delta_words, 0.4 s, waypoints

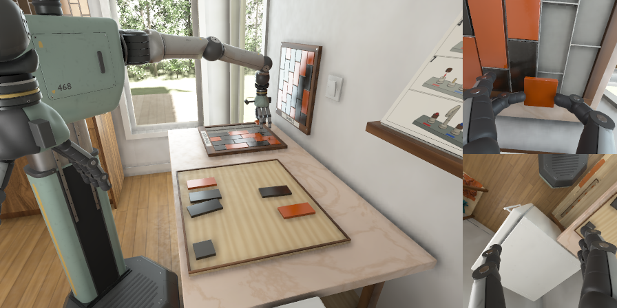R -267 230 316, 0 100 0, 51 0 86, 126, tips 0 -75 145, 23 74 147, 0 74 147, -23 74 147. L 158 462 1353, 1 100 -3, -24 3 97, 42, tips 0 31 130, 23 -78 145, 0 -29 131, -23 -78 145. Base. Camera 520, 0 44 90, 100 0 0

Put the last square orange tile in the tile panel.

R right 0 tipaway 0 L left 2 down 2 away 2 close 15t500489496i500500499m500518492r500499500 B500500500
